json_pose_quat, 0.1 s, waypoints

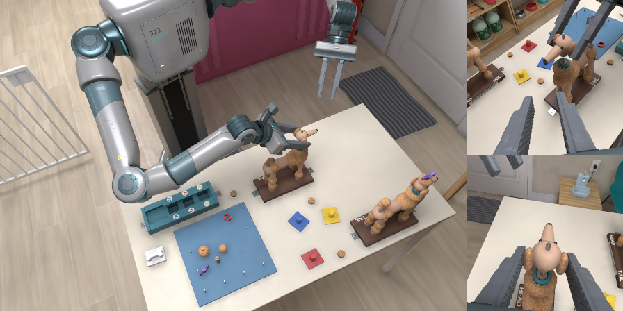R 572 170 1060, 16 76 -63, 98 -21 0, 56. L 518 322 1111, 45 -57 -68, -79 -62 0, 32. Base. Camera 1036 -337 2018, -48 26 -84, 58 81 -8
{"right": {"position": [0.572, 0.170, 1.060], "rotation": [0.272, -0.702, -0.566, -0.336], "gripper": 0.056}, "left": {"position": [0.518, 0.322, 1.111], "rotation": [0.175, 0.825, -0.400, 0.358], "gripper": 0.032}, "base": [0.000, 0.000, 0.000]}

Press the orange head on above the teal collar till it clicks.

{"right": {"position": [0.572, 0.170, 1.047], "rotation": [0.273, -0.700, -0.567, -0.338], "gripper": 0.046}, "left": {"position": [0.518, 0.321, 1.111]}, "base": [0.001, 0.000, 0.001]}
